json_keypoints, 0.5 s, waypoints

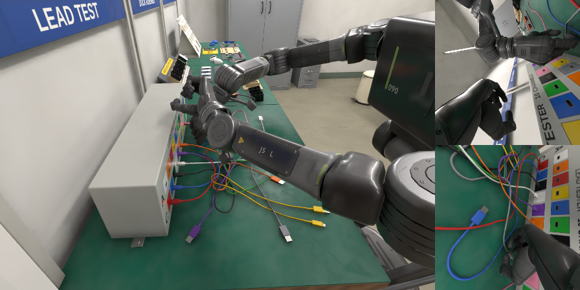R 602 -165 5, 24 -44 -86, 51 81 -28, 7, tips 17 32 107, 18 63 108, 6 43 74, -10 40 66, -22 39 60. L 660 -49 207, 89 -45 1, 44 87 -22, 10, tips 17 -29 106, 18 -65 108, 6 -43 74, -10 -40 66, -21 -39 60. Base. Camera 569 512 431, -2 -83 -56, -100 4 -2
{"right": {"points": [573.3, -111.5, 108.2, 595.4, -175.6, 8.3, 609.0, -154.1, 1.0], "thumb": [17.3, 31.8, 106.7], "index": [17.7, 63.4, 108.2], "middle": [6.3, 43.4, 74.4], "ring": [-10.3, 40.2, 66.1], "little": [-21.7, 38.9, 60.0]}, "left": {"points": [552.8, 5.2, 205.2, 666.4, -36.0, 203.7, 653.4, -61.8, 210.3], "thumb": [17.3, -29.4, 106.3], "index": [17.8, -64.6, 107.9], "middle": [6.3, -43.5, 74.3], "ring": [-9.7, -40.1, 66.4], "little": [-21.2, -38.9, 59.8]}, "base": [0.0, 0.0, 0.000]}

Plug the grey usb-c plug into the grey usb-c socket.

{"right": {"points": [570.3, -116.6, 109.0, 595.4, -175.8, 6.8, 608.9, -153.9, 0.9], "thumb": [17.2, 31.9, 106.7], "index": [17.7, 63.2, 108.3], "middle": [6.0, 43.4, 73.8], "ring": [-9.9, 40.3, 65.9], "little": [-20.9, 38.9, 59.8]}, "left": {"points": [552.9, 5.2, 205.0, 666.6, -36.0, 203.4, 653.4, -61.8, 210.1], "thumb": [17.3, -29.3, 106.3], "index": [17.5, -64.0, 108.1], "middle": [6.4, -43.5, 74.6], "ring": [-9.7, -40.5, 66.2], "little": [-21.0, -38.9, 59.9]}, "base": [0.0, 0.1, 0.000]}
